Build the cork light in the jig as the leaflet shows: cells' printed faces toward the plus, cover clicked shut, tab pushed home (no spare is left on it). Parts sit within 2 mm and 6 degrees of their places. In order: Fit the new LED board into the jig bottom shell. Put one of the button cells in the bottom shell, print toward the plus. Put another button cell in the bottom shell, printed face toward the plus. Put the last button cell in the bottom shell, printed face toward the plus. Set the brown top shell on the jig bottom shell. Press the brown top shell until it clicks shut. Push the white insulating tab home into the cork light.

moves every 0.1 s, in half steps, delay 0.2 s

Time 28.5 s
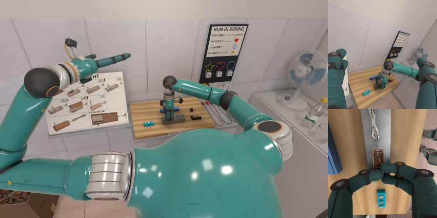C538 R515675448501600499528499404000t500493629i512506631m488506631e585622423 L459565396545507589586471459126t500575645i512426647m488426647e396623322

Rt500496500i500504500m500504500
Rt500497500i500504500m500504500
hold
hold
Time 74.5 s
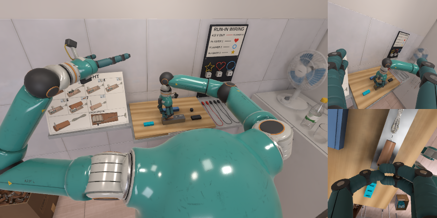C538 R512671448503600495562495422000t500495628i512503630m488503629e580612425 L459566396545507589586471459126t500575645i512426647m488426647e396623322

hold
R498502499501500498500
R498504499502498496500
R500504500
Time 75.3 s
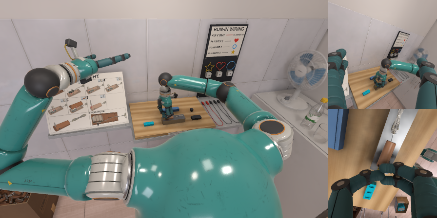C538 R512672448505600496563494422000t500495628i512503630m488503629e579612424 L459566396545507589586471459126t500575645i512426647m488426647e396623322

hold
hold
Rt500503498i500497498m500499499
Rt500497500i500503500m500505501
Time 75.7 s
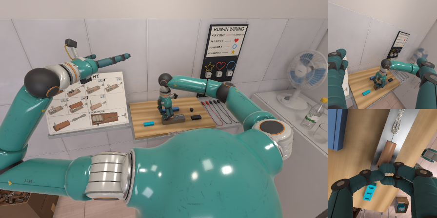C538 R512673448505600496563494422000t500495628i512503630m488503629e579612424 L459566396545507589586471459126t500575645i512426647m488426647e396623322

Rt500490502i500510501m500511502
Rt500488503i500512501m500512502
Rt500490502i500512501m500509501
Rt500495500i500506500
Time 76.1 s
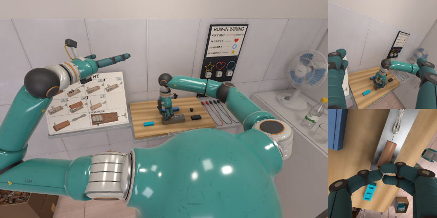C538 R512673448504600496563494422007t500487629i512511630m488511631e579612424 L459566396545507589586471459126t500575645i512426647m488426647e396623322

Rt500499499i500502500
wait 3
R500486500
R500474500t500496500i500504500m500504500
R503464495504500502500t500488502i500512501m500512500
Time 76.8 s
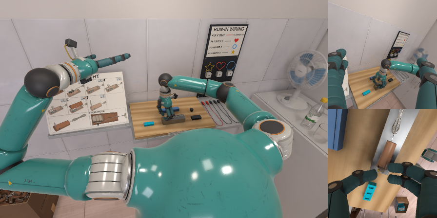C538 R512673448505600496563494422016t500483629i512516630m488516631e579612424 L459566396545507589586471459126t500575645i512426647m488426647e396623322

R506458488508500502500t500482504i500519505m500519505
R513446475514500503500t500485504i500516505m500516505
R519440463520500506500t500491503i500510504
R526442455520500506500
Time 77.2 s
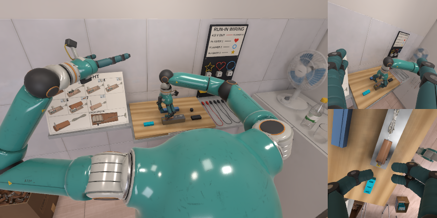C538 R513664446503600501563498422042t500470632i512529633m488529634e584607425 L459566396545507589586471459126t500575645i512426647m488426647e396623322

R529450452518500505500t500498501
R531456449516500504500t500499501
R532458447516500504500
R531458449516500504500e532466494
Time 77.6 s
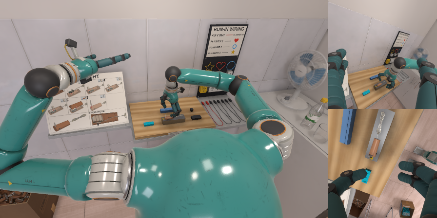C538 R518652436499599516562513423055t500464634i512536636m488535636e594601425 L459566396545507589586471459126t500575645i512426647m488426647e396623322

R529460452514500503500
R525470461511500501500
R518482473506500501500
R509488487
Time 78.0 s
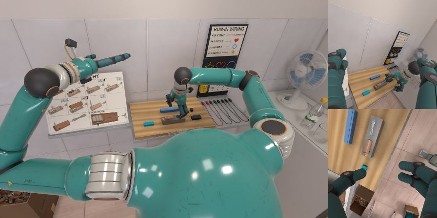C538 R525643426496596527562524425055t500463635i512536636m488535636e600595424 L459566396545507589586471459126t500575645i512426647m488426647e396623322

R502496496
hold
hold
hold
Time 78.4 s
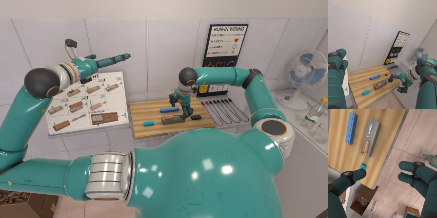C538 R526641423495596529562526426055t500463635i512536636m488535636e601594424 L459566396545507589586471459126t500575645i512426647m488426647e396623322

hold
hold
hold
hold
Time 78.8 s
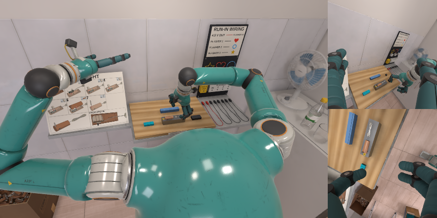C538 R526642423495596529562525426055t500463635i512536636m488535636e601594424 L459566396545507589586471459126t500575645i512426647m488426647e396623322

hold
hold
hold
hold
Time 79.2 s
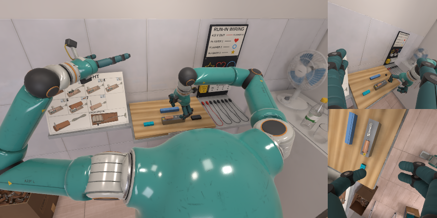C538 R526642423495596529562525426055t500463635i512536636m488535636e601594424 L459566396545507589586471459126t500575645i512426647m488426647e396623322

done
